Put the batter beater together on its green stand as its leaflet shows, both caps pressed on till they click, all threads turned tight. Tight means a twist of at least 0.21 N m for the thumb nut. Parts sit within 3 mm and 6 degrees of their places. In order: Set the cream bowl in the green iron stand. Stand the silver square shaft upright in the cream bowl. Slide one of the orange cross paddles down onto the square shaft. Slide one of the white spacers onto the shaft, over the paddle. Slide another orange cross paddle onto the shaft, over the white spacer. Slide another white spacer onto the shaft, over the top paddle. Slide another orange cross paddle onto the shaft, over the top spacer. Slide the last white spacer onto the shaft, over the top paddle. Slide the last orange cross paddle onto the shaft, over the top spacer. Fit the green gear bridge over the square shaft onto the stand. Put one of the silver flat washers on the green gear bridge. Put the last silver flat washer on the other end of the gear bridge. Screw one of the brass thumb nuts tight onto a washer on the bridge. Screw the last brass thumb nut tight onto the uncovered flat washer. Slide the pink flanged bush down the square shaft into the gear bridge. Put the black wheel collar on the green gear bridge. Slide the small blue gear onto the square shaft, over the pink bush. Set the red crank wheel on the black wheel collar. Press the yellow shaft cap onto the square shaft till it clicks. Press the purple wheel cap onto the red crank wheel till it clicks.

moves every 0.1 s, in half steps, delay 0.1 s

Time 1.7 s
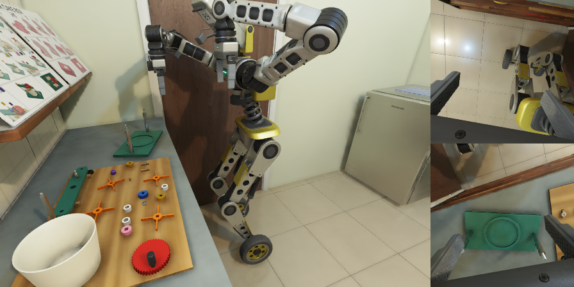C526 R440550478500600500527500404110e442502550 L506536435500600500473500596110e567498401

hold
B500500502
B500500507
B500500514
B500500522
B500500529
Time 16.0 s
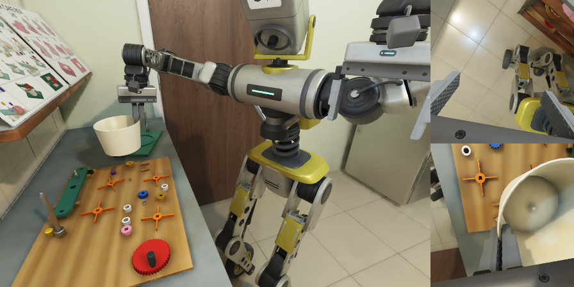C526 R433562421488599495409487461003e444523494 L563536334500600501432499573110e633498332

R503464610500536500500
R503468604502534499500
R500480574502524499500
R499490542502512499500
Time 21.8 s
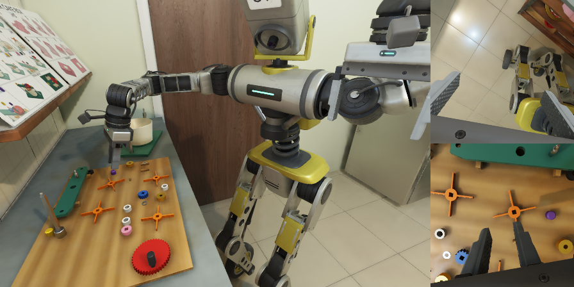C526 R415588386471595486445496583030e432541466 L563536334500600500432500573110e633499332

R489516391489522509500e491518397
R486516390491524509500e499516395
R482516392491524510500e507514394
R478516396492522512500e515510397
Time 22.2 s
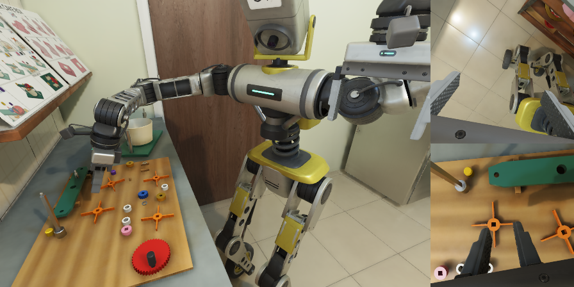C526 R412591362462591485460498592030e431545442 L563536334500600500432500573110e633499332

R471514406492518512500e521508405
R466514430494514507500e520502427
R465512456497508503500e515500456
R474506481e508502479
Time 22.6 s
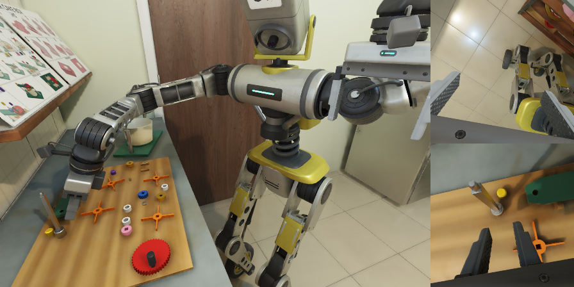C526 R406594346456589486470500596030e436545426 L563536334500600500432500573110e633499332

hold
hold
hold
R482506495498500501500
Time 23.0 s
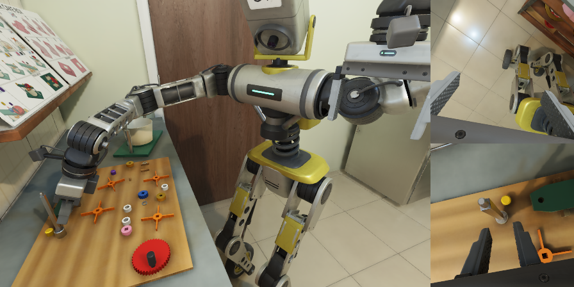C526 R404595346455588486470500595030e436546425 L563536334500600500432500573110e633499332

R467510490
R465510489
R472506491
R484504494
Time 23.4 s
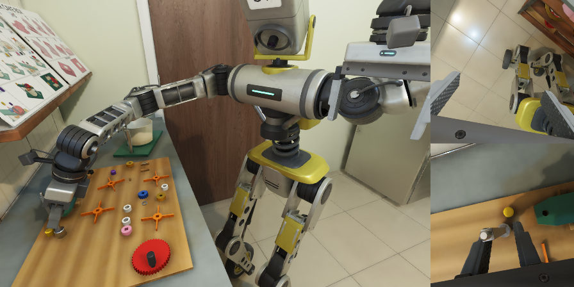C526 R398597344455588486470500596030e437546422 L563536334500600500432500573110e633499332

hold
R498500501
R498500501500500500470
hold
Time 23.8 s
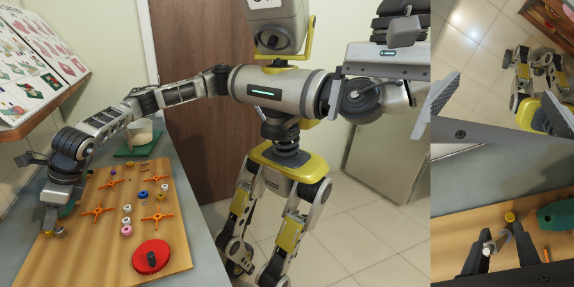C526 R397597344455588486470500595012e437546422 L563536334500600500432500573110e633499332

hold
hold
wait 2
R502482499
R503468503
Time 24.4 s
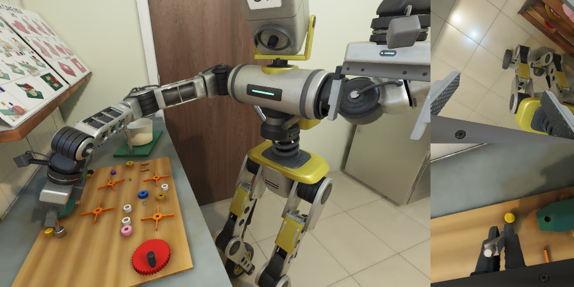C526 R397596343455588486470500595007e437546422 L563536334500600500432500573110e633499332

R515468515500498500500
R530482533500494500500
R535492559500486500500
R532500582500478500500
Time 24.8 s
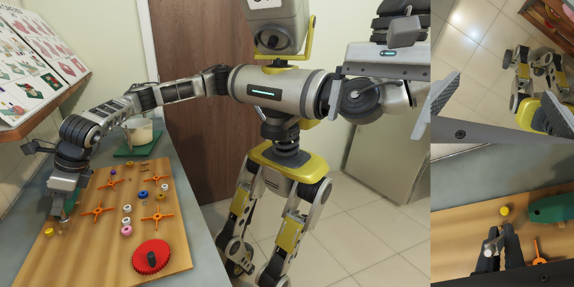C526 R402591350455588483465500594007e434544431 L563536334500600501432500573110e633499332

R526498598500474500500
R520490603502472499500
R512480606501470497500
R508472606501470497500
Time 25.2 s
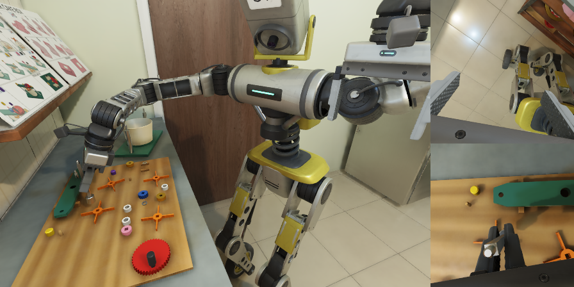C526 R407589372460588475447500585007e431544458 L563536334500600501432499573110e633499332

R505466605500470500500
R504462601500470500500
R501460600502472499500
R499456601502472499500
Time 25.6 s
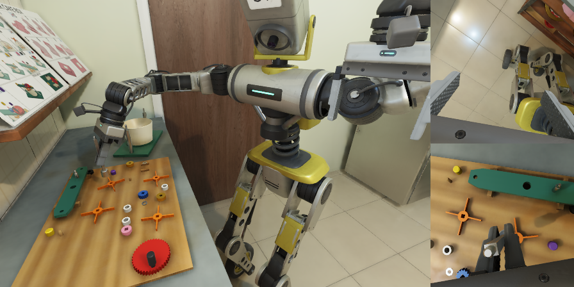C526 R407581393466588467430500572007e437539483 L563536334500600501432499573110e633499332

R500454598500470500500
R500454598500470500500
R498454599500472500500
R498454599500472500500
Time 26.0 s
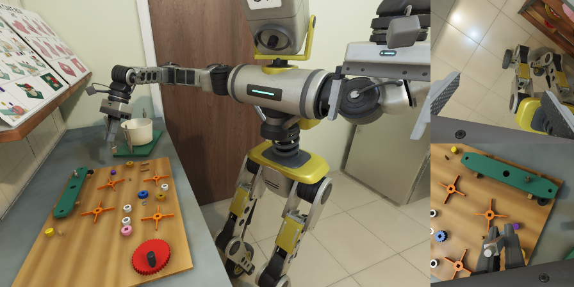C526 R408571415474588460417500555007e450534502 L563536334500600501432500573110e633499332

R498456599500472500500
R499460601502470499500
R497464602502470499500e550498539
R498468604500470500500e548506533
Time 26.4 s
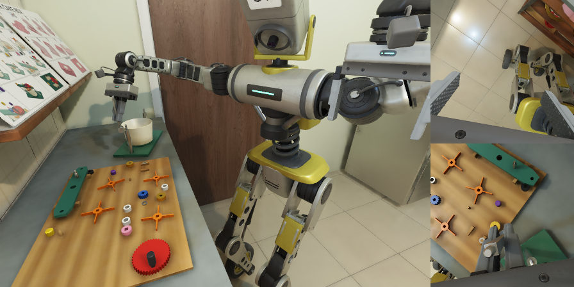C526 R407562439485588456406500534007e463532513 L563536334500600501432500573110e633499332

R499480606500470500500
R498492608502472499500
R498506608502472499500
R498516604501472502500
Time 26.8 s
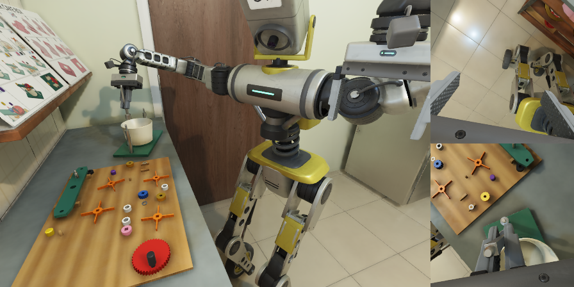C526 R407560460493588453401501516007e471533518 L563536334500600501432500573110e633499332

R498528589501474502500
R499538566500480500500
R497550538502488499500
R499560518e509508505
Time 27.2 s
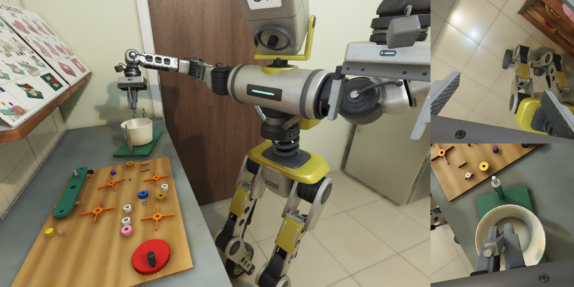C526 R407568474500588453400501501007e475533520 L563536334500600500432500573110e633499332

R501570506e509510505
R500572500
R500566500
R500554500
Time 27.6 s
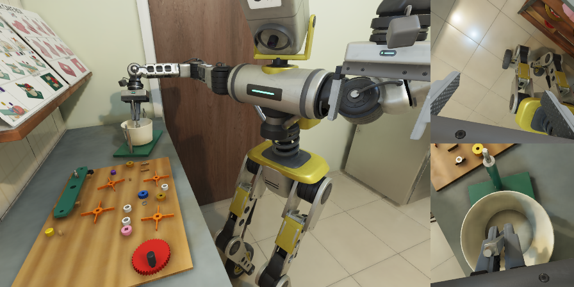C526 R407583475500588453400501501007e476534520 L563536334500600500432500573110e633499332

R500532500
hold
hold
hold
hold
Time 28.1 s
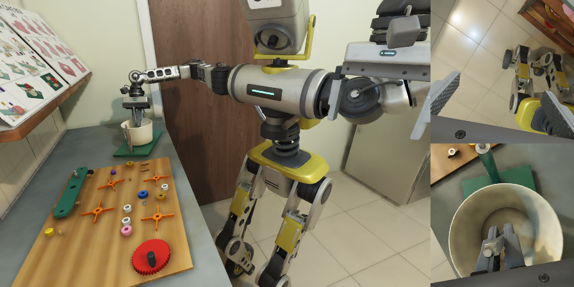C526 R407587475500588453400501501007e476534520 L563536334500600500432500573110e633499332

R499506498
R499512498500502500500
R499516498
R500514500
R500514500
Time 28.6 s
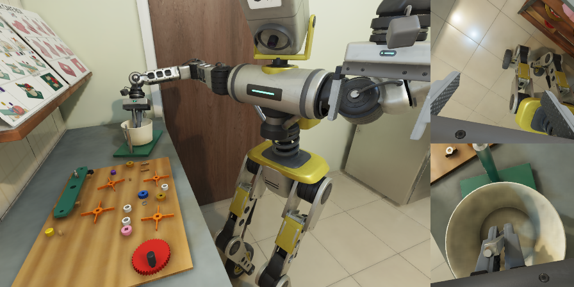C526 R407590475500588453400501502007e476534520 L563536334500600500432500573110e633499332

R500516500
R500516500
R500512500
R500508500
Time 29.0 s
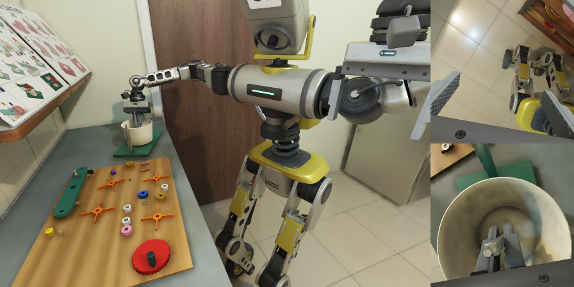C526 R407593475500588453400501502007e475534520 L563536334500600500432500573110e633499332

hold
hold
R500502500500500500514
hold
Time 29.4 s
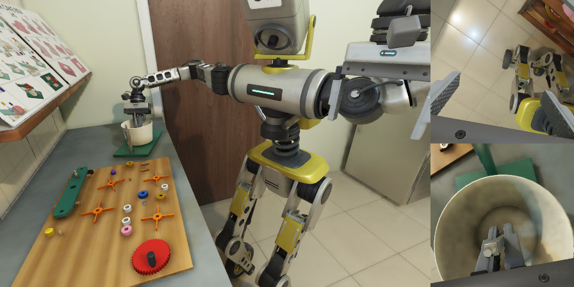C526 R407594475500588453400501502008e475534520 L563536334500600500432500573110e633499332

hold
hold
hold
hold
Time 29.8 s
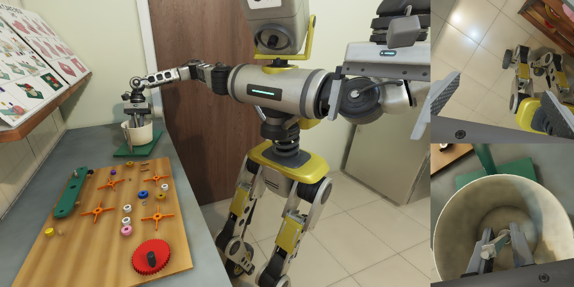C526 R407594475500588453400501502021e475534520 L563536334500600500432500573110e633499332

hold
hold
R500474500
R499448498e505502502
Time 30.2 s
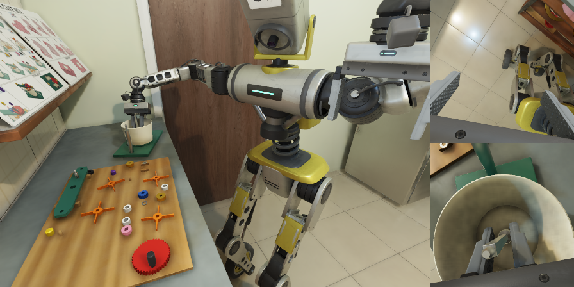C526 R406592475499588453400500502021e476534520 L563536334500600500432500573110e633499332

R500438489500498500500e500504500
R499438472
R499442444504496500500
R499446419506492499500
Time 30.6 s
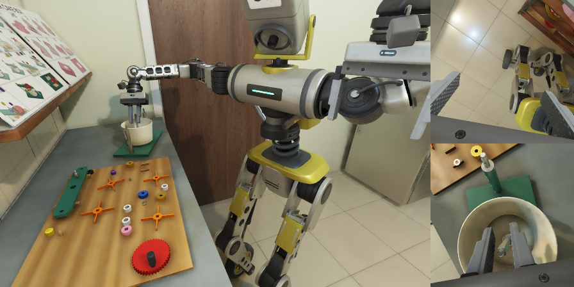C526 R406579469500589454400500500021e474534519 L563536334500600500432500573110e633499332

R499456404506490499500
R500466397506492499500
R503480394507492501500
R507492392505492502497
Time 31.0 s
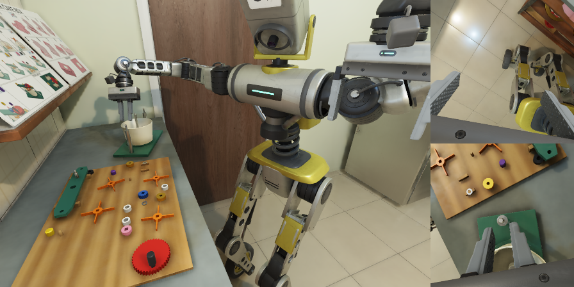C526 R406571447503591459400500494021e462533512 L563536334500600500432500573110e633499332

R512508390504492500500
R516520392506490499500
R519528395507490501500
R520534397505492502500
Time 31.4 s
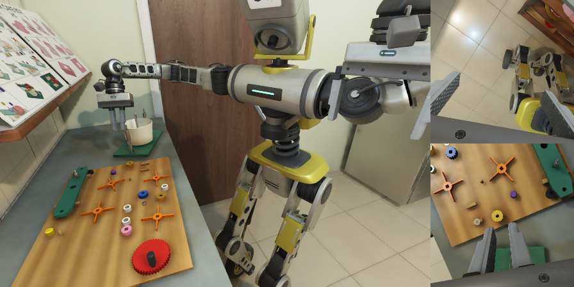C526 R409575424505593464401500487018e449534501 L563536334500600500432500573110e633499332

R518538398505492502500
R514542398505492502500
R512544398505492502500e453510418
R510544399505492502500e456506412
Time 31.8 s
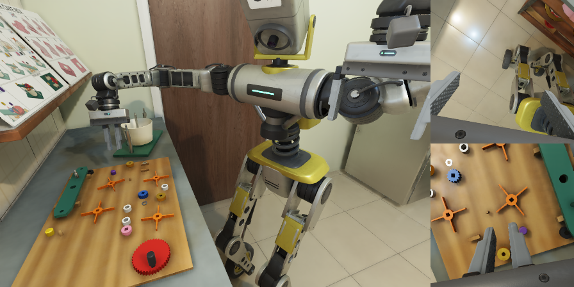C526 R413584402506595469402500481018e438537485 L563536334500600500432500573110e633499332

R504542400505490502500
R499544400505490502500
R492544403505492502500
R487546412505494502500
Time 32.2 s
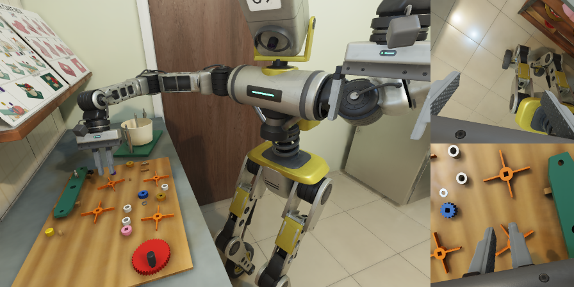C526 R412593380507596473403500474018e431540463 L563536334500600500432500573110e633499332

R487544436503494501500
R491540460
R495526483
hold
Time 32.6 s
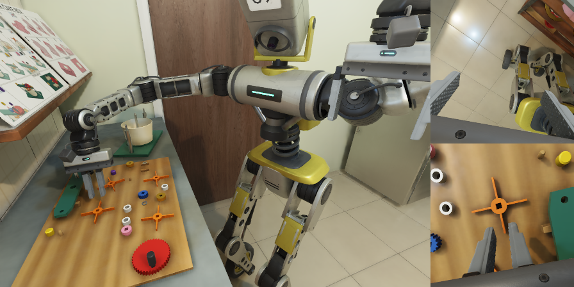C526 R411601370508597475404500472018e431543452 L563536334500600500432500573110e633499332

hold
hold
R502512499
R503526497501500502500
R504530494
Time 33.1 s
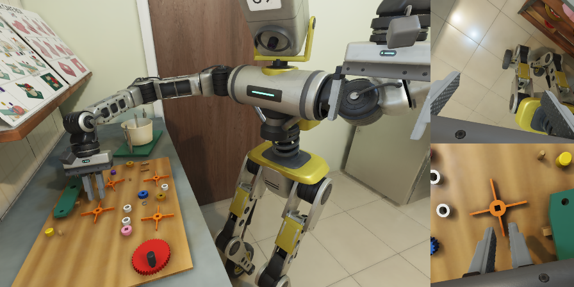C526 R411603370507596475404500472018e431544452 L563536334500600500432500573110e633499332

R502524495
R501514497
hold
hold
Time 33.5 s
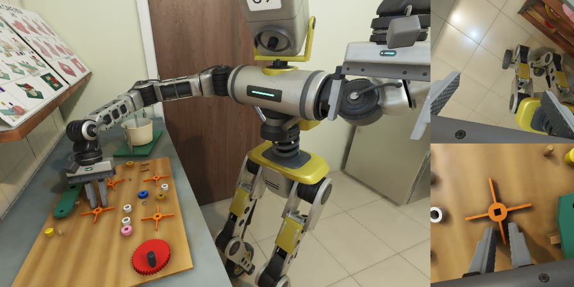C526 R411607369507597475404499472018e431546451 L563536334500600500432500573110e633499332

R500498500500500500481
hold
hold
hold
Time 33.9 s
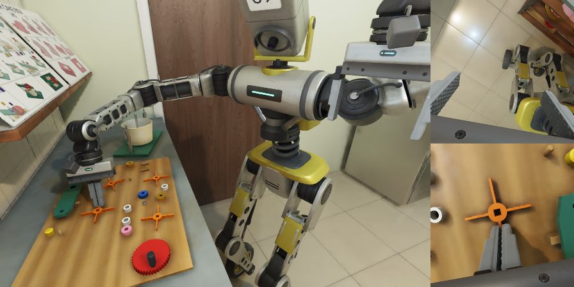C526 R411607369507597475404499472002e431545451 L563536334500600500432500573110e633499332

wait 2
R496488519
R492474545500502500500
R491462574500504500500
R495460592502506499500
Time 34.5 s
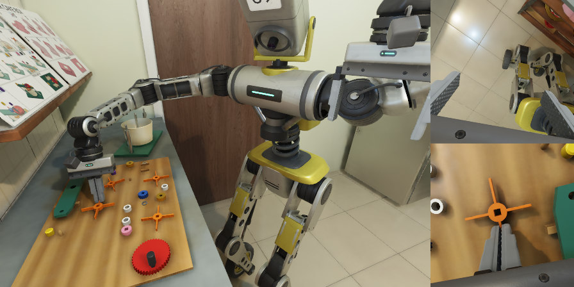C526 R410603376506597475404499473002e431543459 L563536334500600500432500573110e633499332

R496458600501508497500
R499456601499508498500
R498452599500508500500
R498452599502508499500
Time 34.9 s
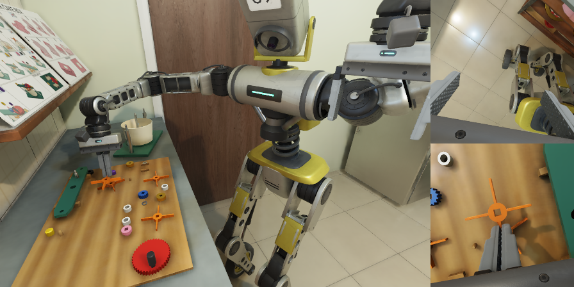C526 R410594397505597474402499478002e436539480 L563536334500600501432500573110e633499332

R499450597502508499500
R500450598500508500500
R497450597500508500500
R497452597502508499500
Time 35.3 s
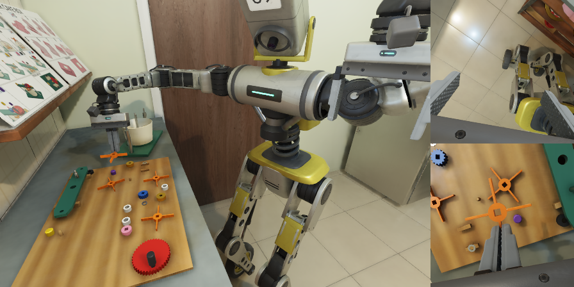C526 R409583418503597474401499484002e445536496 L563536334500600501432500573110e633499332

R497452597502508499500
R496452600500508500500
R496454600500508500500
R495456601500508500500
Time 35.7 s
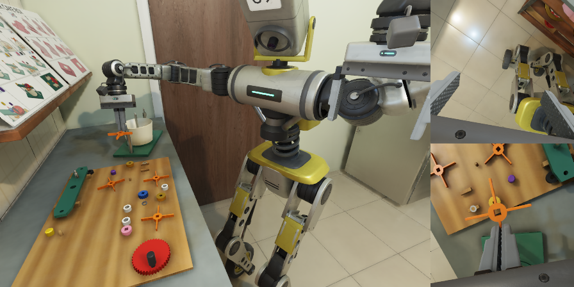C526 R409573439502597474400499490002e456534508 L563536334500600501432500573110e633499332

R495462603500508500500
R494468605502508499500
R493476606502508499500
R493486606500508500500
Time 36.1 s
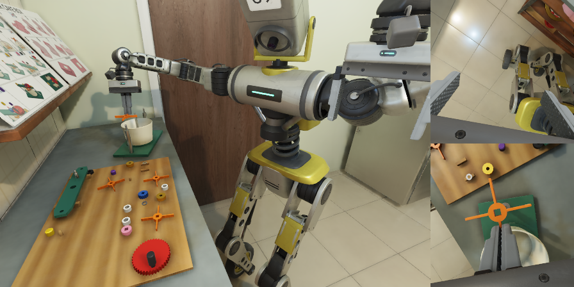C526 R408565462500597474400499496002e466534515 L563536334500600500432500573110e633499332

R495498596500506500500e534504522
R495508581500506500500e527508516
R496522554
R497530532502502499500
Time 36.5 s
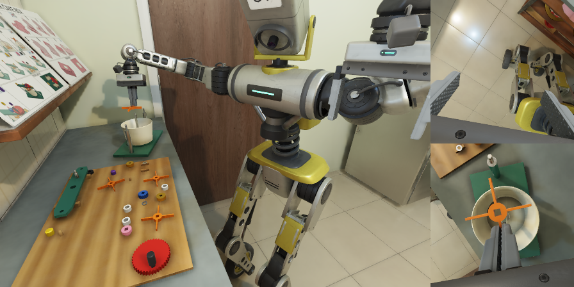C526 R407565481499596473400499501002e472535519 L563536334500600501432500573110e633499332

R499520513
R500508504
hold
hold
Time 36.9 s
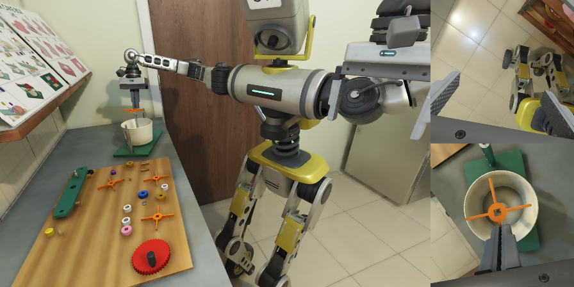C526 R406569484499597474400500502002e473535519 L563536334500600500432500573110e633499332

R500502500
R500506500
R502512499
R502514499
R500510500
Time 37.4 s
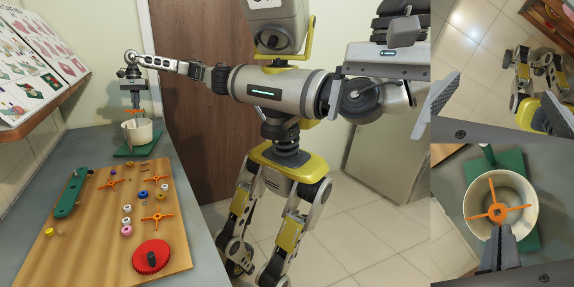C526 R407570484499597474400500501002e474535519 L563536334500600500432500573110e633499332

hold
hold
hold
R500510500
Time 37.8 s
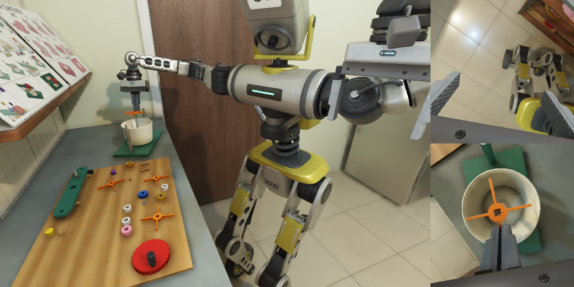C526 R407571484499597474400500501002e474535519 L563536334500600500432500573110e633499332

R500526500
R500546500
R500562500
R500574500
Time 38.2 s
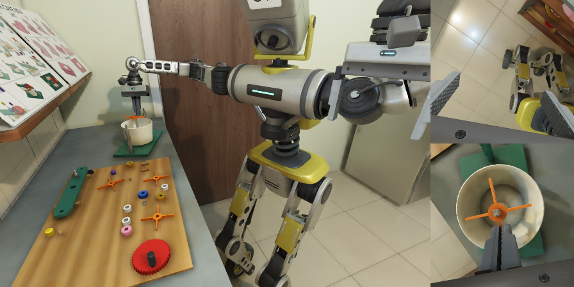C526 R407580484499597474400500502002e475534520 L563536334500600500432500573110e633499332

R500576500e505508502 Le500500500
R500570500e502512499
R500560500
R500544500
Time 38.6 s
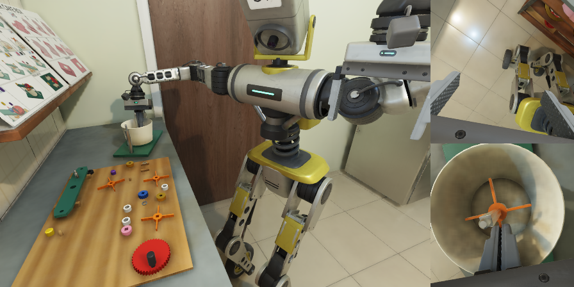C526 R407595484499597474400500501002e475536520 L563536334500600500432500573110e633499332

R500528500
R500512500
R500504500
hold
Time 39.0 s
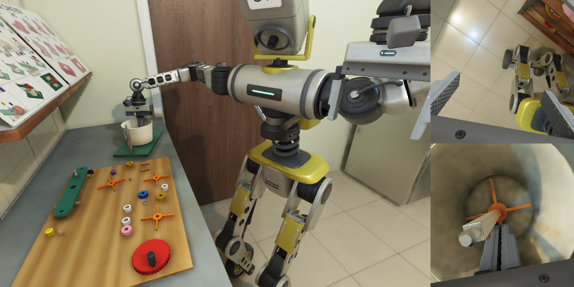C526 R407599484499597474400500501002e475536520 L563536334500600500432500573110e633499332

hold
R500500500500500500513
hold
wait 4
R500474500
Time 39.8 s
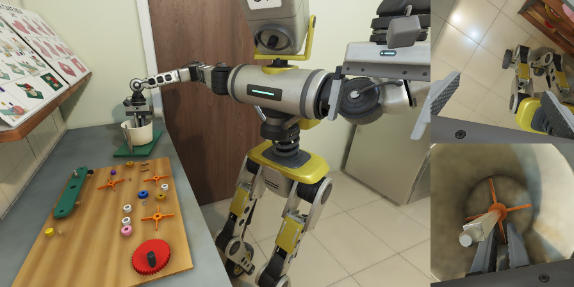C526 R407599484499597474400500501015e475536520 L563536334500600500432500573110e633499332

R500448500
R500434500
R504432500
R519438504
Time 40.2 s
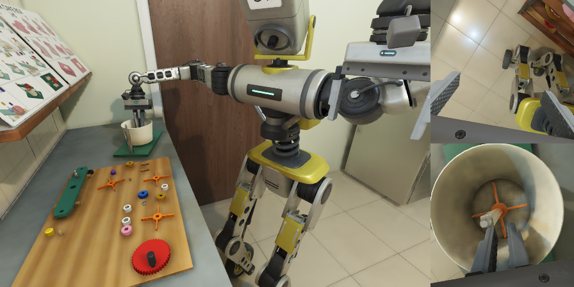C526 R407588484499597474400499502015e476535520 L563536334500600500432500573110e633499332

R536446506498500501500e530506509
R550462493
R556476473496498500500
R556492444495498498500
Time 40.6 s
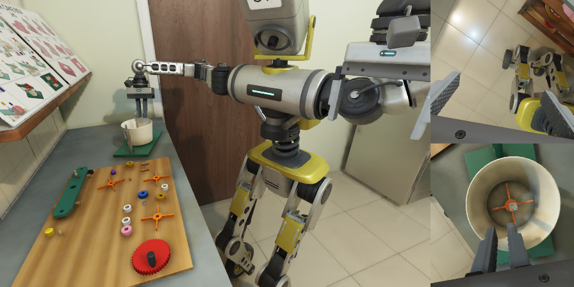C526 R416578482499596473400499501015e484535523 L563536334500600500432500573110e633499332

R552502420495498498500e515506504
R542510402495498498500e489506496
R530514395493500499516e474502492
R521516390494500501500e459496487
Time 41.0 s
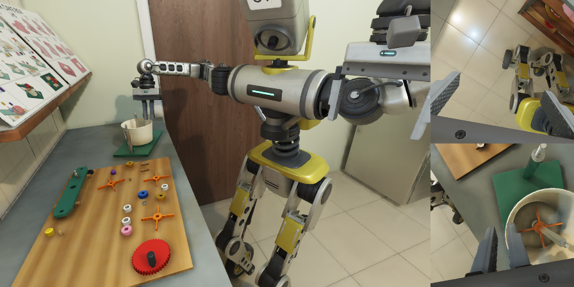C526 R426579462500595469400500500023e483536523 L563536334500600500432500573110e633499332

R518516389494498501500e447498480
R517516390493498499500e438498473
R512518390493498499500e432498465
R510520390494498501500
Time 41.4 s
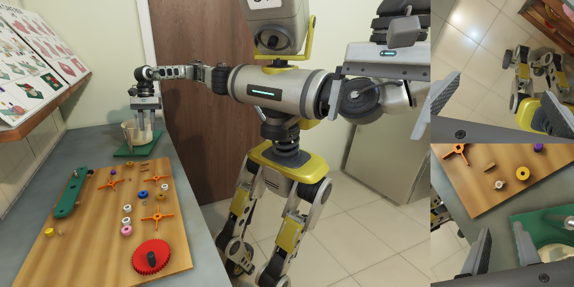C526 R429582442500594466400500500031e470535517 L563536334500600500432500573110e633499332

R512518390494498501500
R512518390
R511518388494500501500
R510520390493500499500
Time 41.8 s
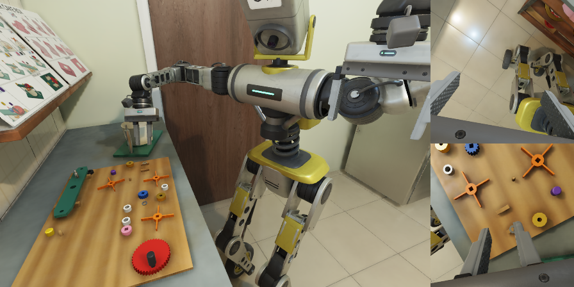C526 R431586418500593463400500498031e452535505 L563536334500600500432500573110e633499332

R510520390493498499500
R510520390494498501500
R510520390494498501500
R510522390494500501500e451504406
